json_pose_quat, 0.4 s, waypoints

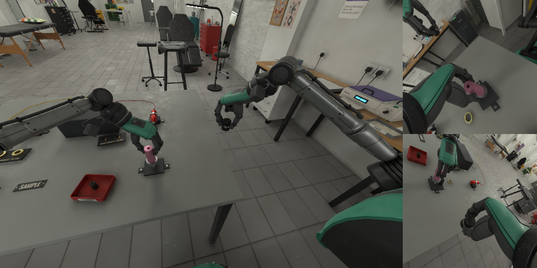R 480 -254 996, 0 -1 -100, 82 58 0, 23, tips 16 28 124, 24 65 125, 7 66 125, -10 43 56, -22 42 51. L 530 17 889, 0 0 -100, 28 96 0, 22, tips 14 -28 124, 24 -66 125, 6 -64 125, -10 -42 56, -22 -42 51. Base. Head -20 34. Camera 143 -30 1292, 69 -28 -67, -33 -94 5
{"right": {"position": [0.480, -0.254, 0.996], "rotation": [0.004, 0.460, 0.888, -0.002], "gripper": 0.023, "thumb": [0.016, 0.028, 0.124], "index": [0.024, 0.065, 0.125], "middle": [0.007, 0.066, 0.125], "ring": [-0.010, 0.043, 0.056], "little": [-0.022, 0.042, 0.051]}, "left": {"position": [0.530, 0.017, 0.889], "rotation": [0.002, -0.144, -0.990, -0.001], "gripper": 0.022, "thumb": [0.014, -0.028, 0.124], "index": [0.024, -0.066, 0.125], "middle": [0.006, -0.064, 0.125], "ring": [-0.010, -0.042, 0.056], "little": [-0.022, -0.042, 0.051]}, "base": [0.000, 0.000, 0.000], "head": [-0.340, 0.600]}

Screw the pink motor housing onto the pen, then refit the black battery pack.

{"right": {"gripper": 0.008, "thumb": [0.016, 0.041, 0.120], "index": [0.023, 0.059, 0.124], "middle": [0.006, 0.059, 0.123]}, "left": {"position": [0.530, 0.014, 0.889], "rotation": [0.004, -0.448, -0.894, 0.005], "gripper": 0.007, "thumb": [0.015, -0.042, 0.120], "index": [0.022, -0.057, 0.123], "middle": [0.006, -0.056, 0.123], "ring": [-0.010, -0.041, 0.057], "little": [-0.022, -0.042, 0.050]}}
